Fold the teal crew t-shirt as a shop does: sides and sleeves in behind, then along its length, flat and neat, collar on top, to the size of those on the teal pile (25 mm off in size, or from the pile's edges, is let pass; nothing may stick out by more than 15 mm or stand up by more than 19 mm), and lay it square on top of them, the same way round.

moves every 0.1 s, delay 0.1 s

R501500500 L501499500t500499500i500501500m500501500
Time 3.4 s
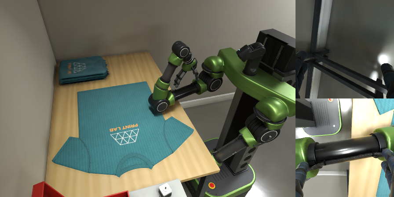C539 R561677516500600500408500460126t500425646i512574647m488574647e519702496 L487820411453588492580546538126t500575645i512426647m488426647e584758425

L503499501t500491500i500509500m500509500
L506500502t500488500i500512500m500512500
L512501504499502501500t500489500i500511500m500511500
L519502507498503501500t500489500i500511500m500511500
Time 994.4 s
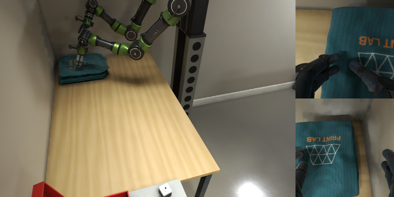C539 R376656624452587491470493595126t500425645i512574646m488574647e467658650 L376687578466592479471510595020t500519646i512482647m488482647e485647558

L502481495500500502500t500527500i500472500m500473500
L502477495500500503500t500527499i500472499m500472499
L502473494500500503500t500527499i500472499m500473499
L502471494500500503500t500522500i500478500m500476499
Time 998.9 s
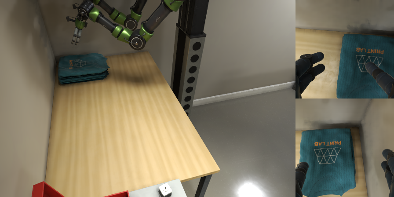C539 R376636624452587491470493595126t500425645i512574646m488574647e467638650 L383641574458589481470506595066t500543646i512459647m488460646e488630556

L514522504501500498500t500488500i500512500m500512500
L513522505t500488500i500512500m500512500
L513522505501500499500t500496500i500503500m500503500
L513522505501500499500t500485496i500511497m500511497
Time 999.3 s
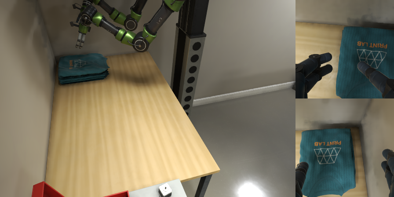C539 R376636624452587491470493595126t500425645i512574646m488574647e467638650 L386648575459590482470506595041t500530646i512471647m488472647e492633556

L513522504501500499500t500498500i500502500m500501500
L513522504501500498500t500487497i500510498m500510498
L513523504t500502501i500500501m500498501
L512523504501500498500t500494499i500505500m500504500
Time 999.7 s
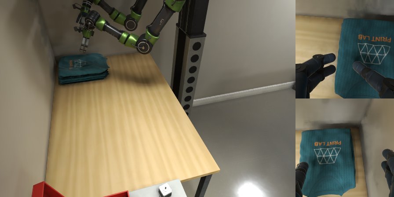C539 R376636624452587491470493595126t500425645i512574646m488574647e467638650 L391658577461591483470505595024t500520644i512478645m488479645e498636556

L512523504t500505502i500498502m500496502
L512522504501500499500i500498501m500497501
L513523504501500499500
L512523504501500499500
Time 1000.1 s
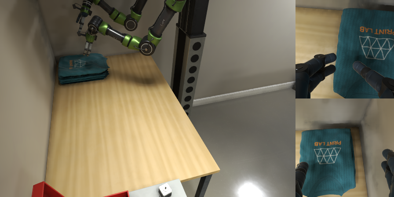C539 R376636624452587491470493595126t500425645i512574646m488574647e467638650 L395666579463591484470505595031t500524645i512476647m488476647e503639555

L512523504t500501500
L511523504500500498500
L511523504
L511524504501499498500
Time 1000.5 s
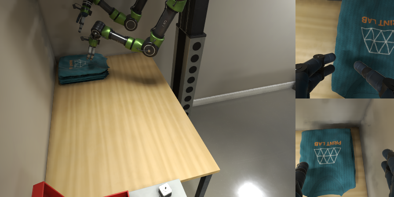C539 R376636624452587491470493595126t500425645i512574646m488574647e467638650 L399675580465592484470505595032t500525645i512476647m488475647e507641555

L511524504
L510522504501500499500
L510520503
L508517503500500499500
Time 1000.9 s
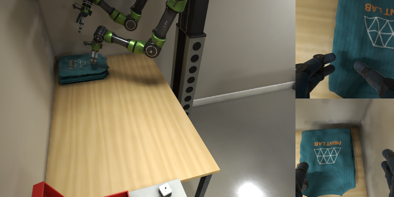C539 R376636624452587491470493595126t500425645i512574646m488574647e467638650 L402683582466593485470505595033t500525645i512476647m488475647e510642555

L507514502
L505509501
L503506500
L502503500
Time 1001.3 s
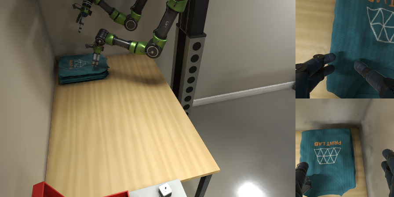C539 R376636624452587491470493595126t500425645i512574646m488574647e467638650 L403687583467593484470505595033t500525645i512476647m488475647e512643555

hold
hold
hold
L502507499
L502514499
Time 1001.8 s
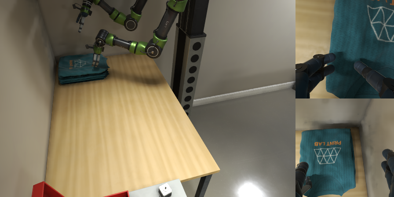C539 R376636624452587491470493595126t500425645i512574646m488574647e467638650 L404688583467593484470505595033t500525645i512476647m488475647e512643555

L502519499
L502517499501500500500
L502515500
L502512500
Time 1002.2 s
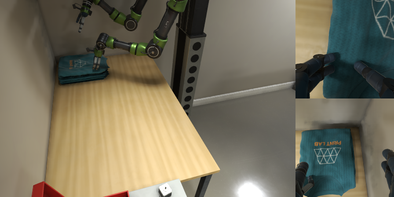C539 R376636624452587491470493595126t500425645i512574646m488574647e467638650 L404694583467593485470505595033t500525645i512476647m488475647e512643555

L501508500
L501505500
hold
hold
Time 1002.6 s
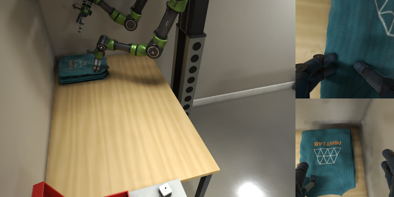C539 R376636624452587491470493595126t500425645i512574646m488574647e467638650 L404697583467593485470505595032t500525645i512476647m488475647e512643555

hold
L501501499t500501500
hold
L501502499499501500500
hold
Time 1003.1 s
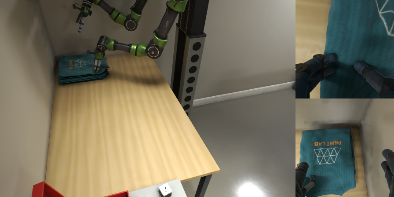C539 R376636624452587491470493595126t500425645i512574646m488574647e467638650 L404698583467593485470505595033t500526645i512476647m488475647e512643555

L502501501
hold
L504500503
L504500504
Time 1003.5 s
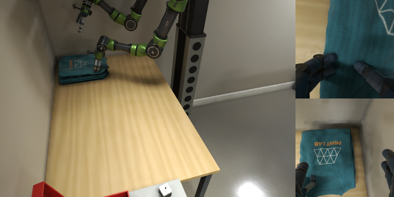C539 R376636624452587491470493595126t500425645i512574646m488574647e467638650 L404698583467593484471505595033t500525645i512476647m488475647e512643555

L505500506
L505500505t500501501
L505500505m500501500
hold
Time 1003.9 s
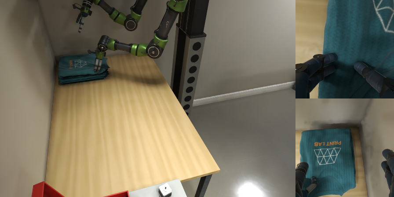C539 R376636624452587491470493595126t500425645i512574646m488574647e467638650 L405698585467593484471506595033t500525645i512476647m488475647e513643555

hold
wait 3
L502494501t500502500
L502488501
L502482501500499500500
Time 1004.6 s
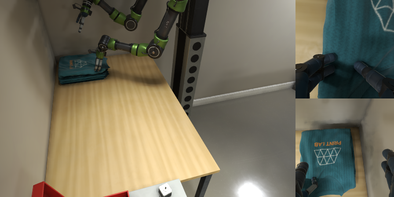C539 R376636624452587491470493595126t500425645i512574646m488574647e467638650 L406698585467593485471505595033t500526646i512476647m488475647e513643555

L500478500t500500499
L495474498500499501500t500499500
L489469495499500502500
L481465492498500503500t500499500
